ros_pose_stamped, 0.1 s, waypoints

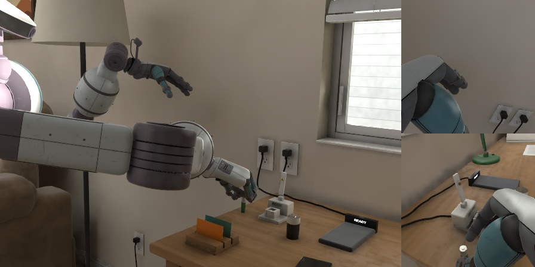R 804 222 55, 32 49 -81, 83 -55 0, 16, tips 22 33 153, 23 84 154, 9 54 92. L 608 517 358, 69 -33 -65, -48 -87 -7, 119, tips 21 13 152, 30 -130 154, 6 -130 154. Camera 591 -1011 450, 6 99 -16, 100 -6 2
right_pose: {position: {x: 0.8041, y: 0.2224, z: 0.0549}, orientation: {x: -0.838, y: -0.451, z: -0.271, w: 0.145}}
right_gripper: {position: 0.0158}
right_thumb: {thumb_x: 0.0218, thumb_y: 0.0331, thumb_z: 0.1527}
right_index: {index_x: 0.0229, index_y: 0.0843, index_z: 0.1540}
right_middle: {middle_x: 0.0085, middle_y: 0.0542, middle_z: 0.0924}
left_pose: {position: {x: 0.6080, y: 0.5174, z: 0.3583}, orientation: {x: 0.875, y: -0.242, z: 0.414, w: 0.072}}
left_gripper: {position: 0.1190}
left_thumb: {thumb_x: 0.0213, thumb_y: 0.0135, thumb_z: 0.1519}
left_index: {index_x: 0.0299, index_y: -0.1296, index_z: 0.1536}
left_middle: {middle_x: 0.0058, middle_y: -0.1301, middle_z: 0.1545}

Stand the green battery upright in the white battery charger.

right_pose: {position: {x: 0.8080, y: 0.2278, z: 0.0481}, orientation: {x: -0.838, y: -0.450, z: -0.273, w: 0.145}}
right_gripper: {position: 0.0181}
right_thumb: {thumb_x: 0.0214, thumb_y: 0.0316, thumb_z: 0.1535}
right_index: {index_x: 0.0225, index_y: 0.0861, index_z: 0.1549}
right_middle: {middle_x: 0.0084, middle_y: 0.0548, middle_z: 0.0927}
left_pose: {position: {x: 0.6080, y: 0.5174, z: 0.3582}, orientation: {x: 0.874, y: -0.242, z: 0.414, w: 0.073}}
